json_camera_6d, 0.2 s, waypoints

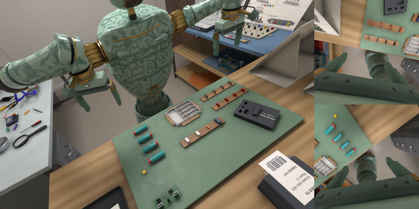R -197 1 546, 19 70 69, -98 20 7, 110. L 307 -253 662, 19 71 68, -87 44 -21, 110. Base. Camera 533, -20 -70 -68
{"right": {"position": [-0.197, 0.001, 0.546], "rotation": [0.089, 0.688, -0.720, -0.977, 0.200, 0.070], "gripper": 0.110}, "left": {"position": [0.307, -0.253, 0.662], "rotation": [0.452, 0.552, -0.701, -0.870, 0.445, -0.211], "gripper": 0.110}, "base": [0.000, 0.000, 0.000]}

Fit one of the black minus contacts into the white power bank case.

{"right": {"position": [-0.196, 0.002, 0.546], "rotation": [0.096, 0.681, -0.725, -0.977, 0.205, 0.063], "gripper": 0.110}, "left": {"position": [0.307, -0.253, 0.663], "rotation": [0.452, 0.552, -0.701, -0.870, 0.447, -0.209], "gripper": 0.110}, "base": [0.036, -0.009, 0.022]}
